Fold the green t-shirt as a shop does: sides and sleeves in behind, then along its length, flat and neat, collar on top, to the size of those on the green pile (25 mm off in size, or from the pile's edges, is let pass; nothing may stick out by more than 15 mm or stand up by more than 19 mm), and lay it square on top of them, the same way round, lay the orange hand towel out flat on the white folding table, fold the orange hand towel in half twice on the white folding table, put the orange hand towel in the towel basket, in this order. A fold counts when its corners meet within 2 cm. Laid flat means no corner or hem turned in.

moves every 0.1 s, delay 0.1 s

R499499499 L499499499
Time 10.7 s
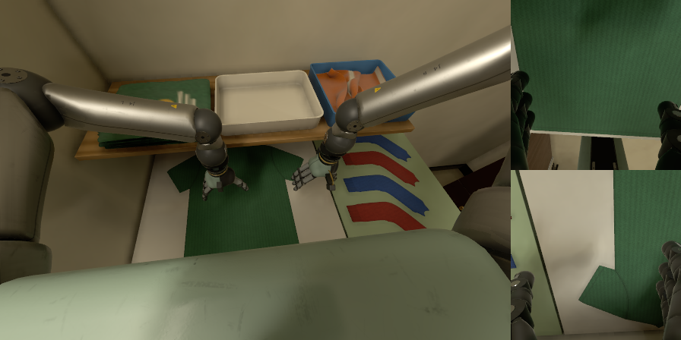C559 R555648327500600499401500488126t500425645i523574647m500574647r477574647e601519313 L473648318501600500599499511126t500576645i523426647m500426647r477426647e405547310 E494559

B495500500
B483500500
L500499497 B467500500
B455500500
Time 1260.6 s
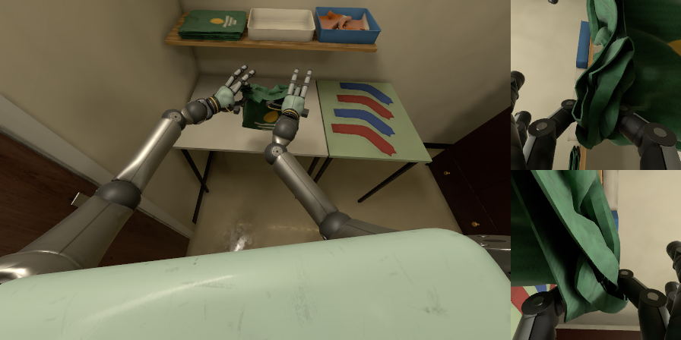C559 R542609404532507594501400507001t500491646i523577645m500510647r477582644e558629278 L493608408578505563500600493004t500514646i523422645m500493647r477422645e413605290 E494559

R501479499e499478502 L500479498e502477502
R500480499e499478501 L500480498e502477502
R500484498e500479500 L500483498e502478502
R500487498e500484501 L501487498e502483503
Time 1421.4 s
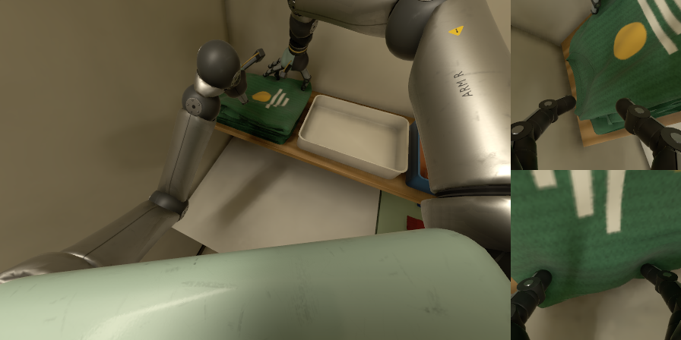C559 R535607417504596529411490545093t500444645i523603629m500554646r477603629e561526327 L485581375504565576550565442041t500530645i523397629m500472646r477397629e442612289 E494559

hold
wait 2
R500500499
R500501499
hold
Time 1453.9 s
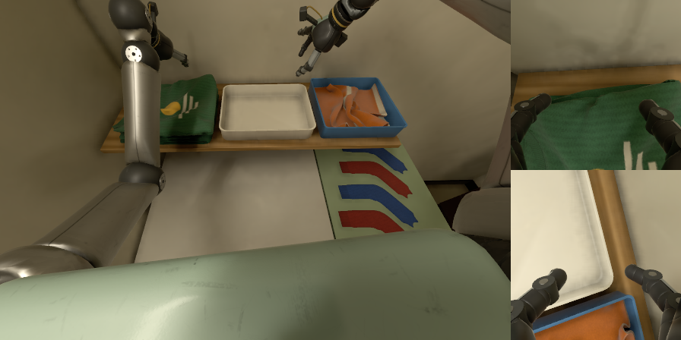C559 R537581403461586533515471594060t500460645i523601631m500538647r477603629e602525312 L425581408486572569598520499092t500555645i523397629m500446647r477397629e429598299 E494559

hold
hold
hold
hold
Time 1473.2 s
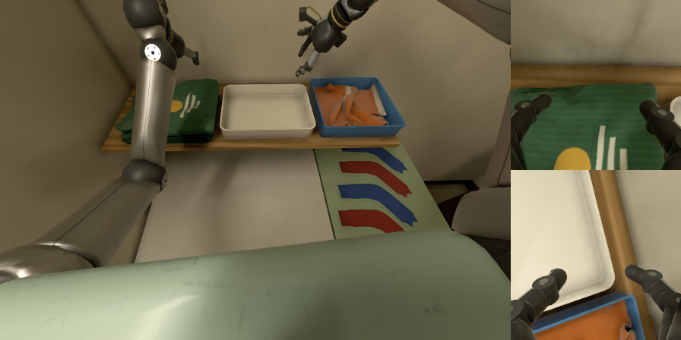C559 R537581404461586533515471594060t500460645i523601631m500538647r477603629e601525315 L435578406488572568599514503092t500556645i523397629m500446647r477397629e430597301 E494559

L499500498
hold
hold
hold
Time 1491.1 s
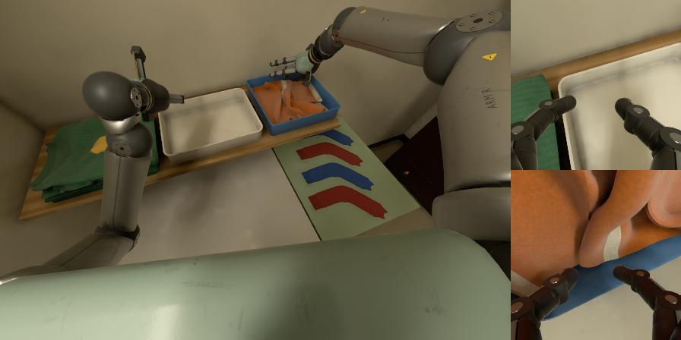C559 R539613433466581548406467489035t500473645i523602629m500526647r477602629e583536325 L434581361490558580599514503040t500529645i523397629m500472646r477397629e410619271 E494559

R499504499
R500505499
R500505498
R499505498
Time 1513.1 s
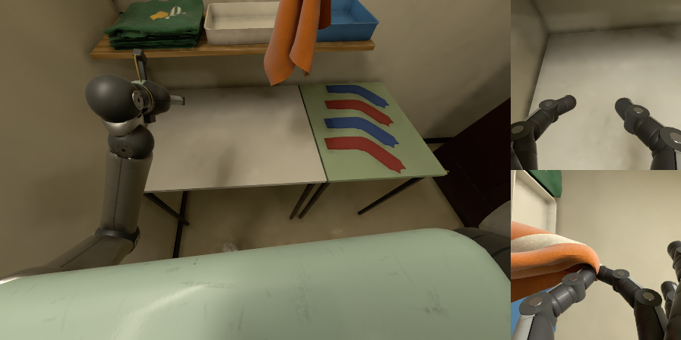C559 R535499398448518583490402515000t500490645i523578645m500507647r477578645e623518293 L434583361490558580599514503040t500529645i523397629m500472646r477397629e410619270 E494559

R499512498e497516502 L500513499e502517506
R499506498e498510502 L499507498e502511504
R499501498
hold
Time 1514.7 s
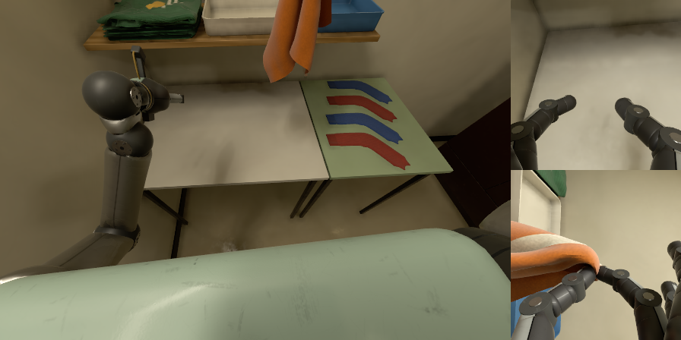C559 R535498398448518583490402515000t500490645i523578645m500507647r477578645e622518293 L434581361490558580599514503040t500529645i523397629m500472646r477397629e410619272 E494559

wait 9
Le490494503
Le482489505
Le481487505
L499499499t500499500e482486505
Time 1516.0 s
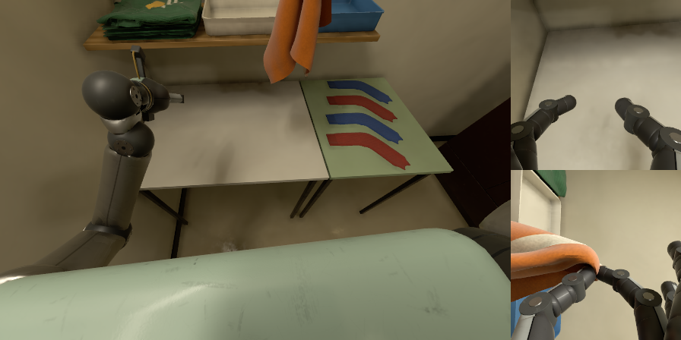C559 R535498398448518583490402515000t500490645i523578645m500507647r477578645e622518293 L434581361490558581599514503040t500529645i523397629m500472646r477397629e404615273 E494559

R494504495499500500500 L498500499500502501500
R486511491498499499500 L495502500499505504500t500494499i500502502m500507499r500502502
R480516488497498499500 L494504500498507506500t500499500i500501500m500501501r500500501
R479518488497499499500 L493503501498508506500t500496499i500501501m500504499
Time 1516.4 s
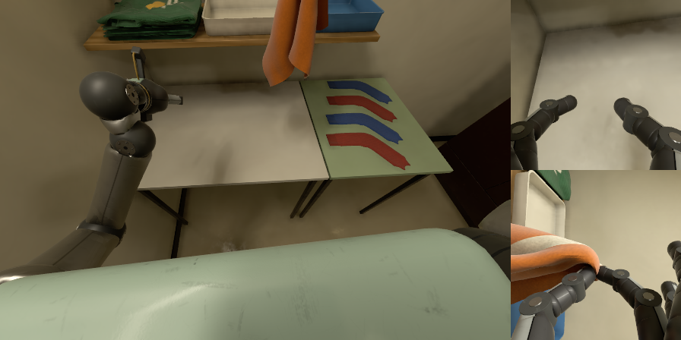C559 R530502395447520582489402517000t500490645i523578645m500507647r477578645e622518294 L433582362492559580598519496034t500527645i523398630m500475646r477398630e405616272 E494559

R479520488496499498500 L493504501499508506500t500501500i500499499m500499501
R478521488496498498500 L493504501499508506500
R478521487496498499500 L493505501498508506500r500499499
R478521487496498499500e493497506 L493505501498508506500
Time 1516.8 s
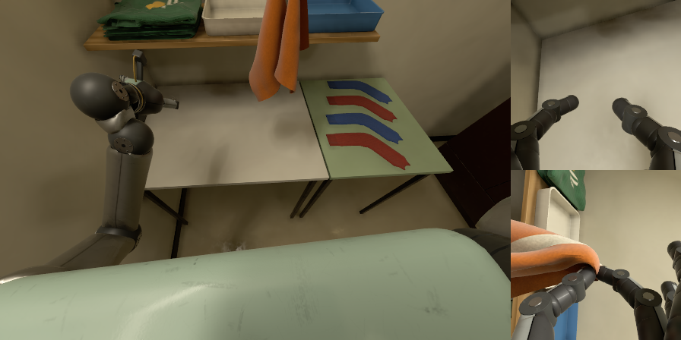C559 R522511391446526580487403522000t500490645i523578645m500507647r477578645e620518296 L430584362496560580595526485035t500527645i523398629m500474647r477399631e411620271 E494559

R477523488496498498500 L493506501498508507500
R476524487496498498500 L493507501498508507500r500498498
R476526487496499498500 L493507501499509507500
R476528488496499498500 L494507501499510508500
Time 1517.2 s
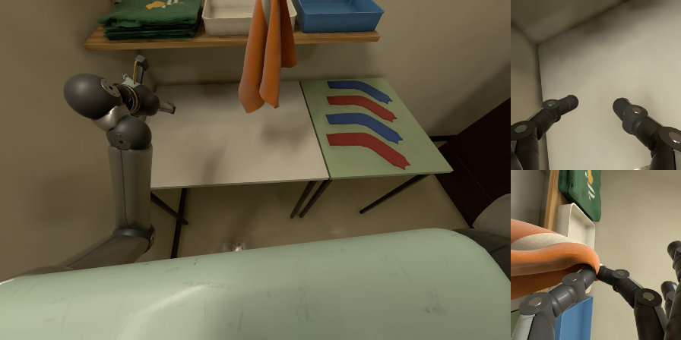C559 R512521386444532577484405527000t500490645i523578645m500507647r477578645e617518299 L427587363500562578589535472035t500527645i523397629m500474647r477399631e419623271 E494559

R475529488495498499500 L495508501498510508500
R475529488495498499500e487499512 L495509501498509508500
R474531488495498498500e487499512 L494510501498510508500
R475530488495497498500e484501514 L493511500499510507500
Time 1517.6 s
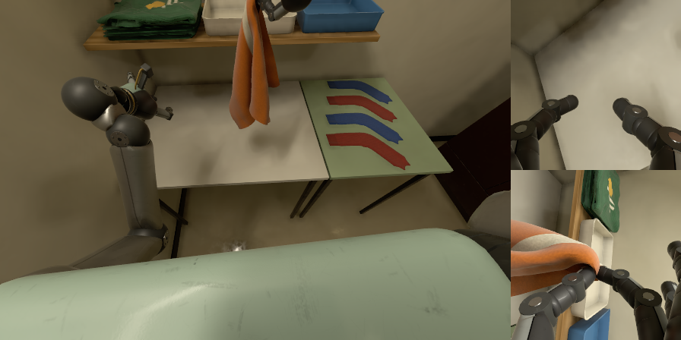C559 R501535381444538573481408534000t500490645i523578645m500507647r477578645e612518304 L425591364504565576579545458035t500527645i523397629m500474647r477399631e428625271 E494559

R474533488494497498500e484504515 L491513500499510506500
R474533489495498498500e482505516 L490515501499510506500
R473535489495498498500e480506517 L490517501500510506500
R473536489494497499500e480508517 L489519501500510506500
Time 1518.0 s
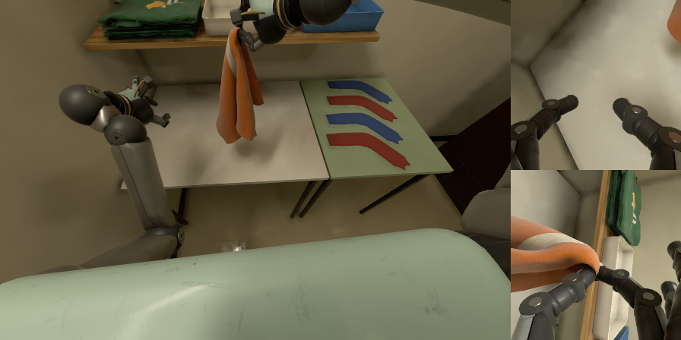C559 R489551376442546567477412541000t500490645i523578645m500507647r477578645e603519311 L421598365510566574566552445035t500527645i523397629m500474647r477399631e441625272 E494559

R474537489494497499500e480509516 L490519500500510506500e521496503
R476539490494497498500e480511516 L492520500500510506500e518496504
R479539492494498498500e482514515 L495519500500510506500e515497504
R482539493494498499500e484516513 L498519500500511506500e511497503
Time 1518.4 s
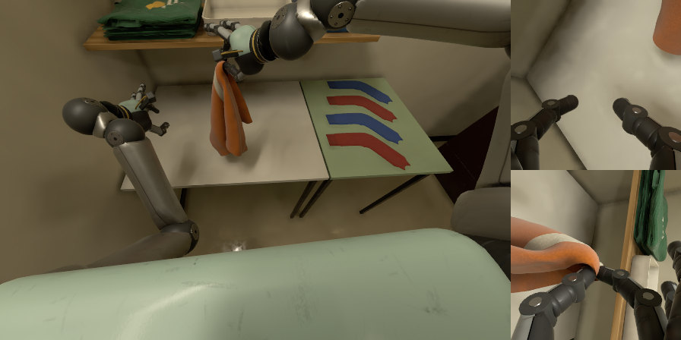C559 R479567373441553561473416547000t500490645i523578645m500507647r477578645e597522317 L418607366515567572553556437035t500527645i523397629m500474647r477399631e449624272 E494559

R490536497495498499500e491517509 L499519500499510505500e505497504
R500534502496498499500e499518505 L497521499498510503500e501497505
R509532509497498499500 L498521498497511502500e497497506
R515531515497498499500 L499520498497511502500e497497506
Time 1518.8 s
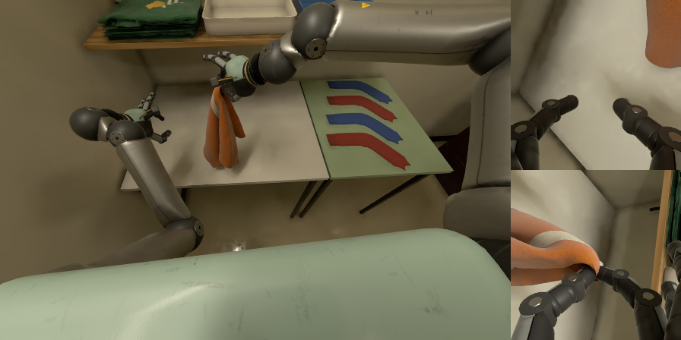C559 R477584373440558555470420552000t500490645i523578645m500507647r477578645e594531321 L417617366524570567537557427035t500527645i523397629m500474647r477399631e452623274 E494559

R517531520497499500500 L499520498497510501500
R518531523497499500500 L501519498497510501500
R517529523 L502518498496510501500
R516527522498499499500 L502518498496509501500
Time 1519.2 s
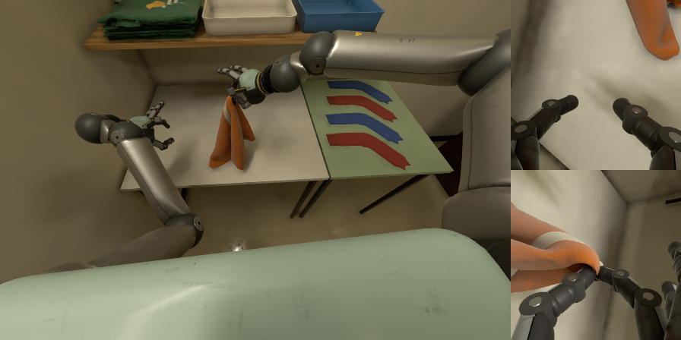C559 R484598383439561551469423555000t500490645i523578645m500507647r477578645e598540320 L417626365532574559524554419035t500527645i523397629m500474647r477399631e452622276 E494559

R516526520e502512500 L503517497496508501500
R515524518499500500500e500511501 L503517497496508501500
R515523517499500500500 L503516496495508502500
R514522517499500499500 L504515496495507502500
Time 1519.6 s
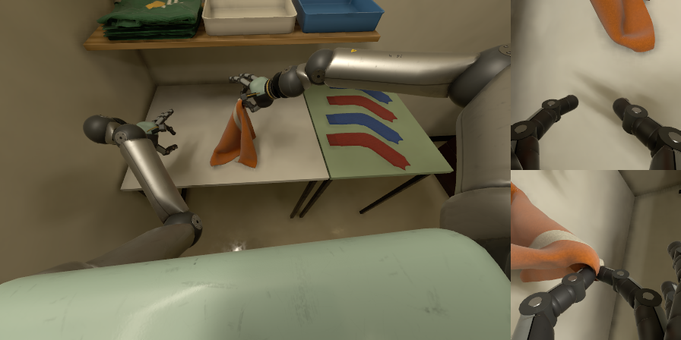C559 R490608391439562550468424556000t500490645i523578645m500507647r477578645e598543320 L419633364537577551514550414035t500527645i523397629m500474647r477399631e451622276 E494559

R514522517 L505515496496507501500
R513521517 L506515496496507501500
R513520517499500500500 L506514497496507501500
R514520517 L507514496496507502500
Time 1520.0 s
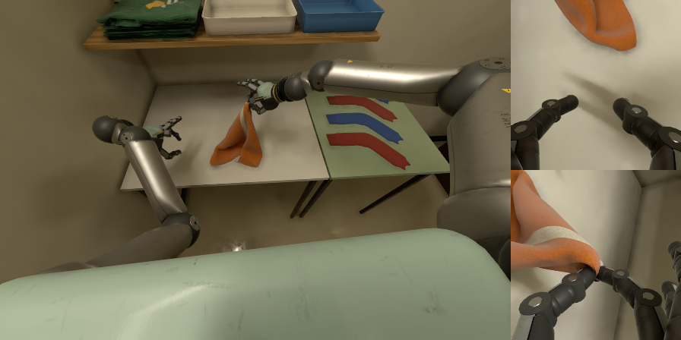C559 R496618399440563549467425557000t500490645i523578645m500507647r477578645e598549320 L421640363540581542504544410035t500527645i523397629m500474647r477399631e449622276 E494559

R510514512499501499500 L505510497497505501500
R505505504
R500499500500500500500e496496502 L500500498
Re496496502 L500499498
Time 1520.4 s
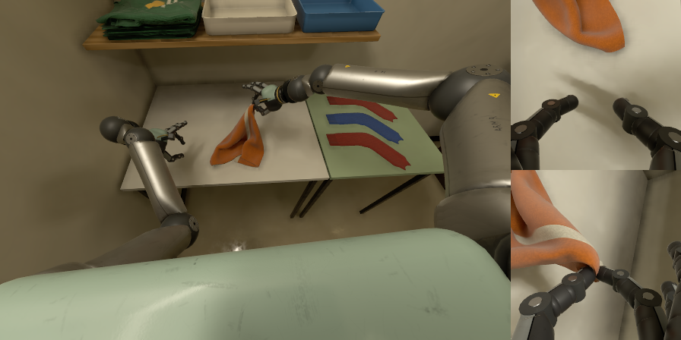C559 R500623403441564548467426559000t500490645i523578645m500507647r477578645e597552321 L423643362542583536498541409035t500527645i523397629m500474647r477399631e448623275 E494559

hold
R500499498
hold
hold
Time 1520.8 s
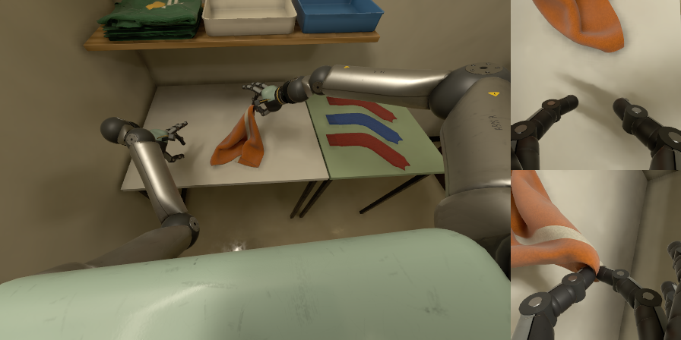C559 R500624403441564548467426558000t500490645i523578645m500507647r477578645e597551321 L423644362542583536498541409035t500527645i523397629m500474647r477399631e449623275 E494559

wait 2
R500499499
hold
L498499500500500502500
L496498500499499505500
L494496501499498507500
L491494503500498509500
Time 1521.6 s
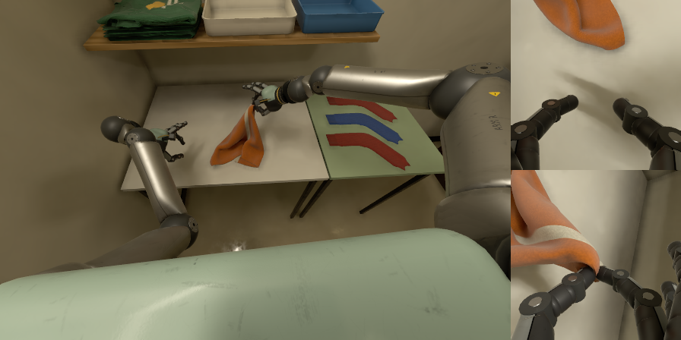C559 R500624403441564548467426558000t500490645i523578645m500507647r477578645e597551321 L422644362539585536497540408035t500527645i523397629m500474647r477399631e447623274 E494559

L491493505500498512500e490504497
L491491507501497514500e489505495
L493489509502497516500e486504494
L495487510504497517500e483503493
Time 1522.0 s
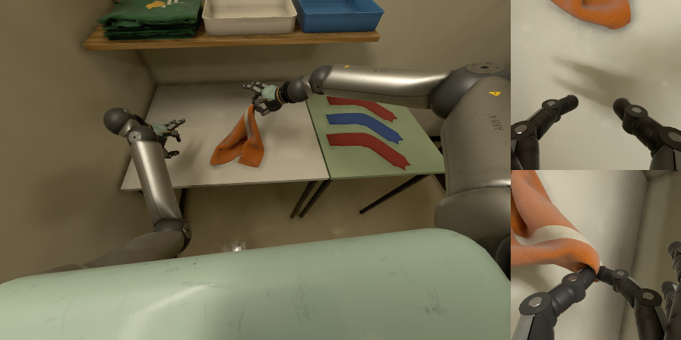C559 R500623403441564548467426558000t500490645i523578645m500507647r477578645e597551321 L418640365519591537493539408035t500527645i523397629m500474647r477399631e441625271 E494559

L500485513506498516500e482503492
L505484515509498516500e481503493
L511484517511499515500e480503492
L518483518513500513500e480501493
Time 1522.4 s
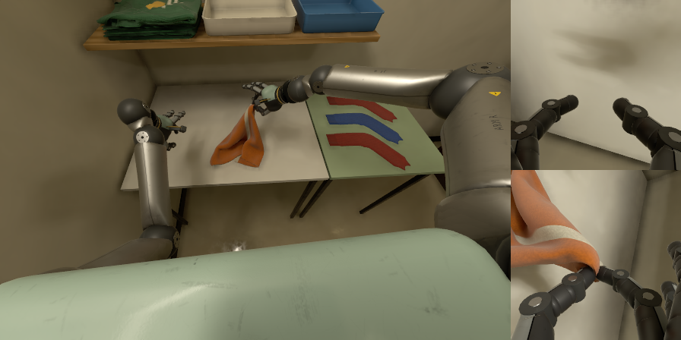C559 R500623403441564548467426558000t500490645i523578645m500507647r477578645e597551321 L418634372495589546485545412035t500527645i523397629m500474647r477399631e431627267 E494559

L525484517514502510500e480499495
L531486516515504507500e479498496
L535490515515505504500e479497497
L538493512514507501500e478495499
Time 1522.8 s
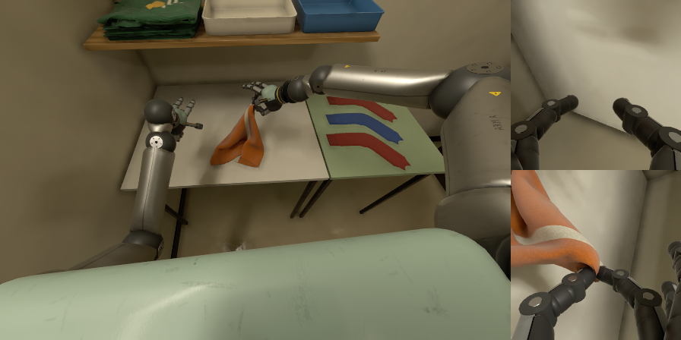C559 R500623403441564548467426558000t500490645i523578645m500507647r477578645e597551321 L428628380484577561476557422035t500527645i523397629m500474647r477399631e423626266 E494559

L540498509513509497500e478493500
L538503506510510494500e479492502
L535509502507510492500e478490503
L530514498503510491500e478489504
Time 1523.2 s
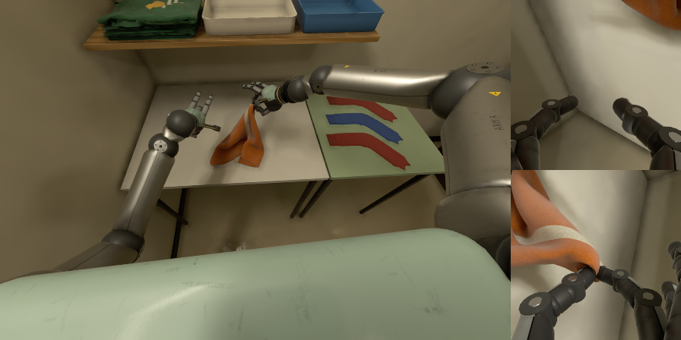C559 R500623403441564548467426558000t500490645i523578645m500507647r477578645e597551321 L445627385493565576469571437035t500527645i523397629m500474647r477399631e412623266 E494559

L523517495500510489500e478486506
L515520491496509488500e477485507
L507523488492507488500e478483508
L500524484488505488500e479482508
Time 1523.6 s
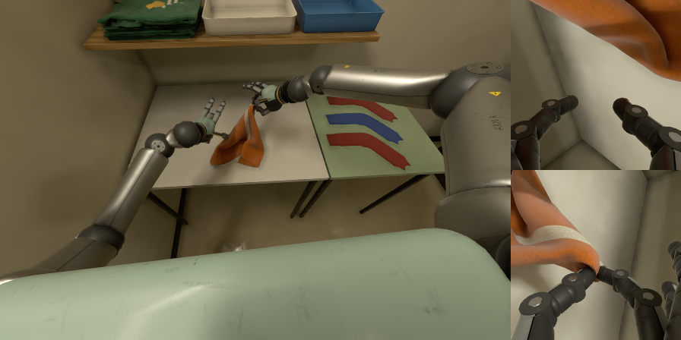C559 R500623403441564548467426558000t500490645i523578645m500507647r477578645e597551321 L456635383513564576472576441035t500527645i523397629m500474647r477399631e401617267 E494559

L493522482486503489500e480481507
L489521479485501490500e481482506
L485519478484499491500e483483506
L483516478484498493500e486484506
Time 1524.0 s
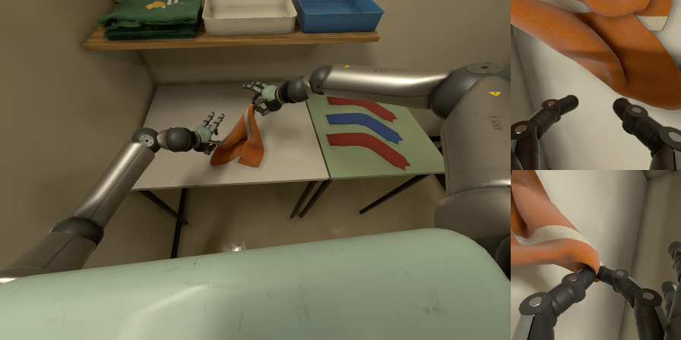C559 R500623403441564548467426558000t500490645i523578645m500507647r477578645e597551321 L455646375528574562480567429035t500527645i523397629m500474647r477399631e392610269 E494559

L483513479485497494500e488486505
L484510480486497495500e490488504
L486508483488497497500e493490504
L489505486491497498500e495492504
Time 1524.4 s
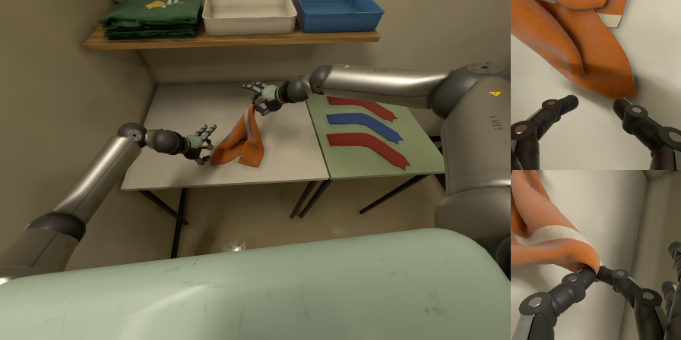C559 R500623403441564548467426558000t500490645i523578645m500507647r477578645e597551321 L447653365533583544490550414035t500527645i523397629m500474647r477399631e385603270 E494559

L492503489493498498500e496494503
L496501494496499499500
hold
hold
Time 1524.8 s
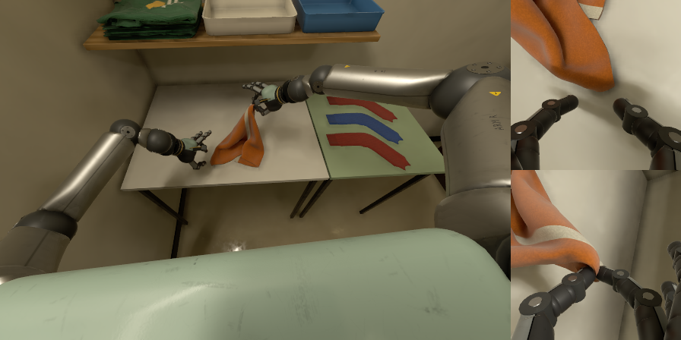C559 R500623403441564548467426558000t500490645i523578645m500507647r477578645e597551321 L445655361534586538493542410035t500527645i523397629m500474647r477399631e384601270 E494559

L500499499
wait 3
L502501499
L503503499
L504504499
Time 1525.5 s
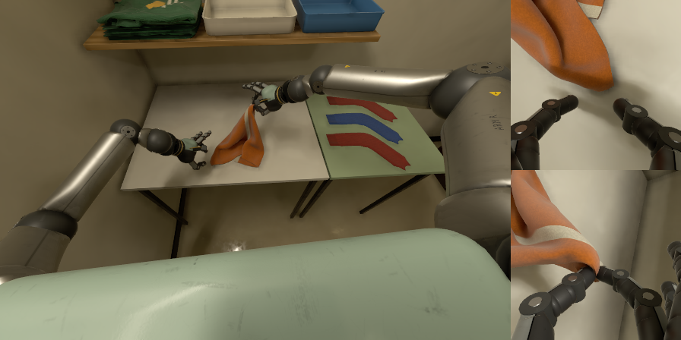C559 R500623403441564548467426558000t500490645i523578645m500507647r477578645e597551321 L445655361534586538493542410035t500527645i523397629m500474647r477399631e384602270 E494559

L504503499
L504503499
L503504499
L503504500500501501500
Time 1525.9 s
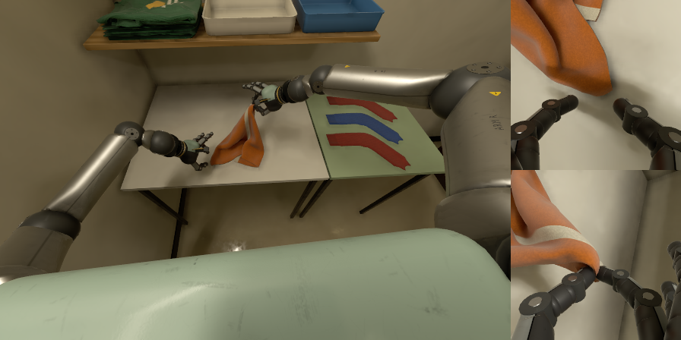C559 R500623403441564548467426558000t500490645i523578645m500507647r477578645e597551321 L447657361534586538493542410035t500527645i523397629m500474647r477399631e385603270 E494559

L503504500
L503504500
L503504499
L503504499
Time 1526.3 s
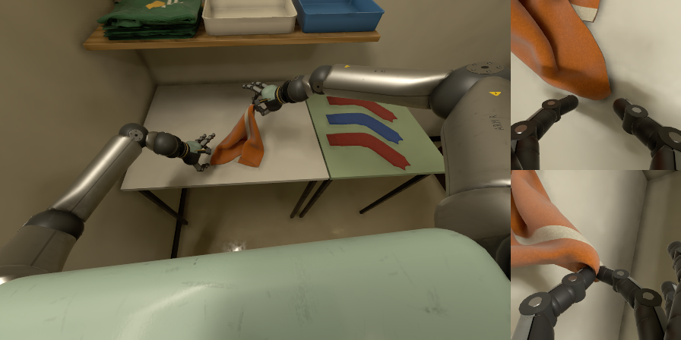C559 R500623403441564548467426558000t500490645i523578645m500507647r477578645e597551321 L448659361533587537492542410035t500527645i523397629m500474647r477399631e386603271 E494559

L503504499500501500500
L503504499
L503504500
L502504499
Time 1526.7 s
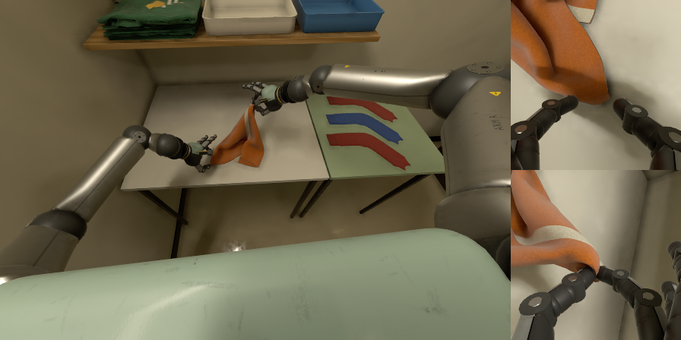C559 R500623403441564548467426558000t500490645i523578645m500507647r477578645e597551321 L449661361534587537491542410035t500527645i523397629m500474647r477399631e387604271 E494559

L502504499
L502505499
L502505499501501501500
L502505500
